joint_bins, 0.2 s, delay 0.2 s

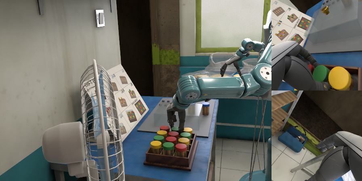R joints -26 42 16 144 32 -76 26, 316 -332 869, -6 0 -100, 100 0 -6, 96, tips 15 -12 123, 21 106 124, 4 106 125. L joints 25 53 13 57 78 -83 -74, 441 574 853, 1 0 -100, -77 64 -1, 26, tips 14 -18 124, 15 -72 125, 6 -45 63. Torso joints 308. Base. Camera 161 1509 1300, 41 -87 -28, -91 -41 -6

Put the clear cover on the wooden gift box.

128 128 128 128 128 128 128 255 128 128 128 128 128 128 128 128 128 129 133 130 136 130 121 137 81 128 128 128 128 128 128 128 128 131 128 128 128 128
